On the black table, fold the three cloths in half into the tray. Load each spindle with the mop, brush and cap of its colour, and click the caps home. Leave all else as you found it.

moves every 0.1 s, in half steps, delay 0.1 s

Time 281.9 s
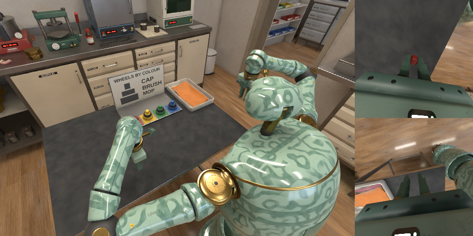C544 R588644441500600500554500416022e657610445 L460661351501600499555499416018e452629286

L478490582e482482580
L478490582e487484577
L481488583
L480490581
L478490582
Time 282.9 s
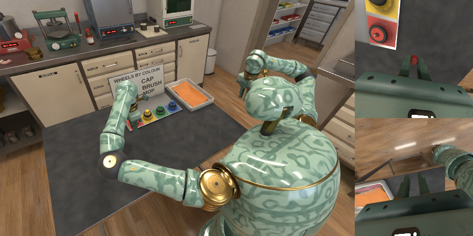C544 R588644441500600500554500416022e657610445 L449656397501600499555499416018e452624331

L479496579502500503500
L479498569
L482500556
L487504538
L493508522
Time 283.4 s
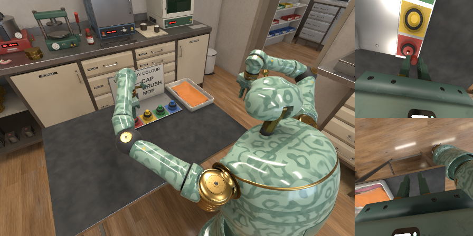C544 R588644441500600500554500416022e657610445 L444655416501600500555499416018e460623350

L496508508
L498506501
hold
hold
L499500498
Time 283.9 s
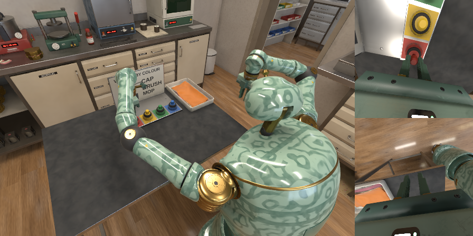C544 R588644441500600500554500416022e657610445 L444657419500600500555500416018e461624351

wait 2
L502498499
hold
L500500500
L501504502
L501506502
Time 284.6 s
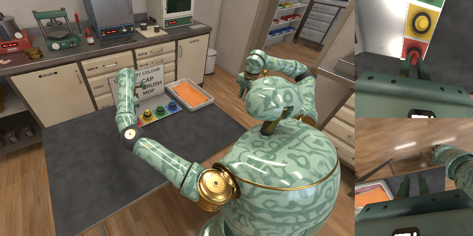C544 R588644441500600500554500416022e657610445 L443658419500600500555500416018e461625352

L502504499
L502504499
L502506499
L500506500
L499504498
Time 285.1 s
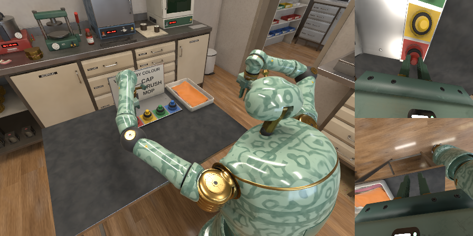C544 R588644441500600500554500416022e657610445 L444659419500600500555500416018e461626351

L500504500
L500506500
L502506499
L500504500
L500506500
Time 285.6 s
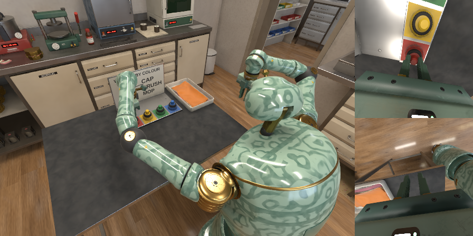C544 R588644441500600500554500416022e657610445 L444661419500600500555500416018e460627351

L500508500
L500510500
L500512500
L500514500
L500518500
L499520498
L499520498
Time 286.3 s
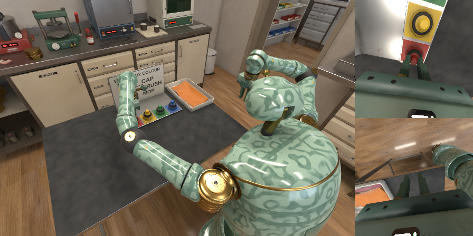C544 R588644441499600500554501416022e657610445 L444661419499600501555501416019e460627351

hold
hold
hold
hold
L499518498
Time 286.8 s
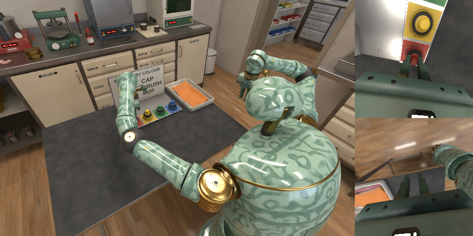C544 R588644441499600500554501416022e657610445 L444661419499600501555501416018e460627351

L499520498
L499522498
L500524500
L500524500
hold
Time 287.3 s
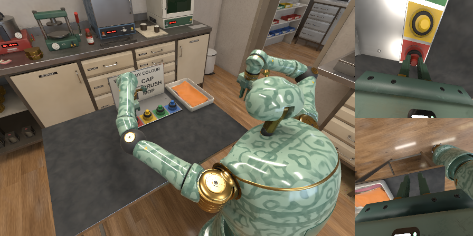C544 R588644441499600500554501416022e657610445 L444662419499600501555501416019e460628351

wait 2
L499514498
L499508498
L500504500
L500500500
L500496500
hold
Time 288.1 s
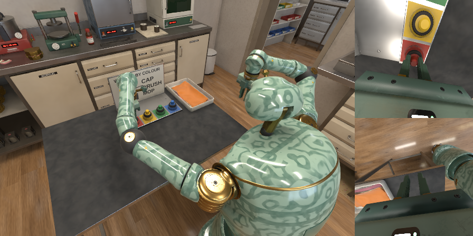C544 R588644441500600500554500416022e657610445 L444662419499600500555500416018e460628351

L500494500
hold
hold
L502498499
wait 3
R502500499500500500540 L502498499500500500540
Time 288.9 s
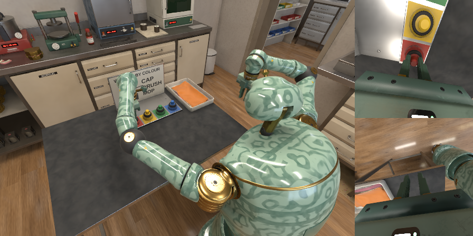C544 R588644441500600500554500416022e657610445 L444662419499600500555501416018e460628351

R502500499500500500540 L502498499500500500540
R502500499500500500540 L499498498500500500540
R499498498500500500540 L499500498499500498540
R499498498500500500533 L502500499499500498537
L502500499500500500500
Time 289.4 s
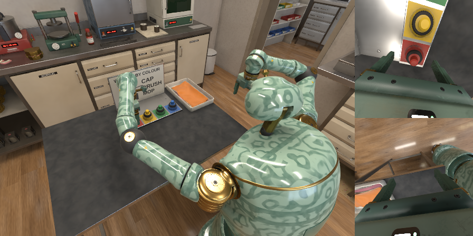C544 R588644441500600500554500416110e657610445 L444662419500600500555500416110e460628351

R502500499 L500494500
L499480498
L499464498
L502450499
L505442489
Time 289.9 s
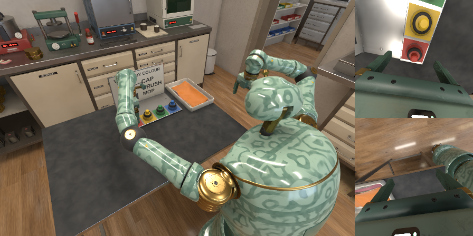C544 R588644441500600500554500416110e657610445 L443655419500600500555500416110e462623352

L508442466
L511452442
L516474424e465474415
L521492413
L523496409
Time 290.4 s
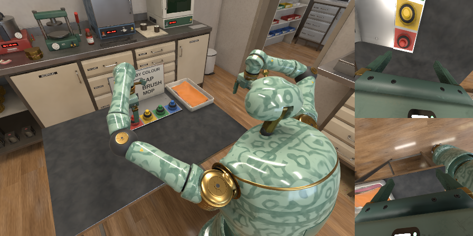C544 R588644441500600500554500416110e657610445 L447645403499600501555501416110e454616335

L522496411e479488408
L522496411498498497500e486488411
L522496415e490494417
L519496424e498498429
L516496434e501494434
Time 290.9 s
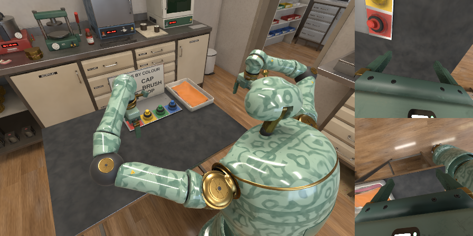C544 R588644441500600500554500416110e657610445 L453644380499600500555501417110e451614311

L514496445e503494447
L511498456e504496459
L509498467e501504473
L507498478e500504483
L503500491
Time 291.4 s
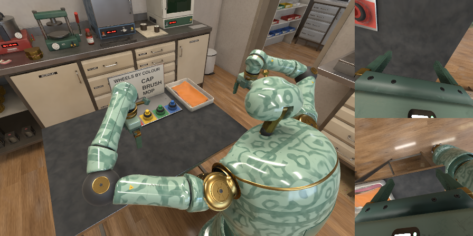C544 R588644441500600500554500416110e657610445 L455643369500600500555500417110e451614301

hold
hold
hold
hold
hold
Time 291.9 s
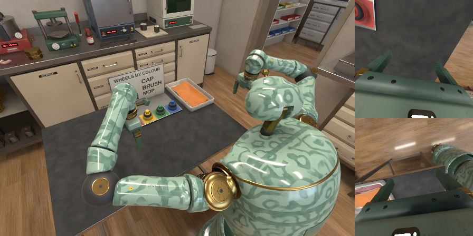C544 R588644441500600500554500416110e657610445 L455644369500600500555500417110e451613301

hold
hold
hold
hold
hold
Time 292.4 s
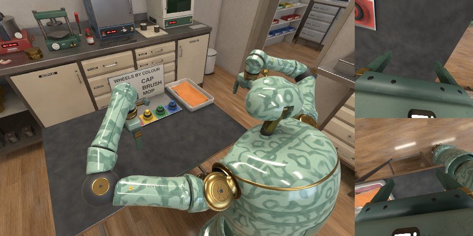C544 R588644441500600500554500416110e657610445 L455644369500600500555500417110e451613301

done
